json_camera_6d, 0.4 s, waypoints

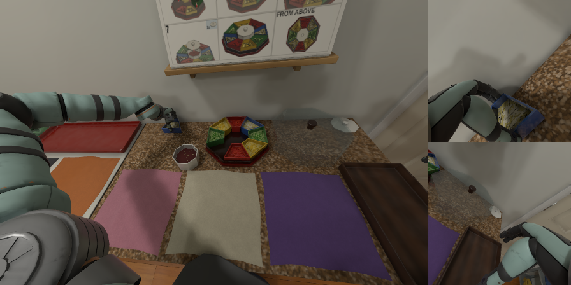R 427 70 265, 11 66 74, 42 -71 57, 81, tips 13 -10 103, 18 89 104, 3 89 105. L -196 -92 680, 12 59 80, -7 81 -58, 64, tips 12 -1 105, 18 -77 105, 3 -78 105. Base. Head 26 36. Camera 1264, -11 -66 -74
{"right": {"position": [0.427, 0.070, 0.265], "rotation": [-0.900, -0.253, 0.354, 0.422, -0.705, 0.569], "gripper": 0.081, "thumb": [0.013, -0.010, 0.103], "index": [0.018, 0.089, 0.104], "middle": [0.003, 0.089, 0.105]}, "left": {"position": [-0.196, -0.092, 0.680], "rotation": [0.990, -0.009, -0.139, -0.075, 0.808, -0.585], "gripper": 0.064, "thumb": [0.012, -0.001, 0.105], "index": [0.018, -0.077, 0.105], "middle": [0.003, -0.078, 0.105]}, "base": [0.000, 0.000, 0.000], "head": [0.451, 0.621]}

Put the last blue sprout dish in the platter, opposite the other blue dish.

{"right": {"position": [0.427, 0.071, 0.265], "rotation": [-0.900, -0.253, 0.354, 0.422, -0.706, 0.568], "gripper": 0.081, "thumb": [0.013, -0.010, 0.103], "index": [0.018, 0.089, 0.104], "middle": [0.003, 0.089, 0.105]}, "left": {"position": [-0.189, -0.098, 0.647], "rotation": [0.987, 0.016, -0.162, -0.108, 0.808, -0.579], "gripper": 0.049, "thumb": [0.014, -0.015, 0.105], "index": [0.018, -0.068, 0.105], "middle": [0.003, -0.074, 0.105]}, "base": [0.000, 0.000, 0.000], "head": [0.450, 0.621]}
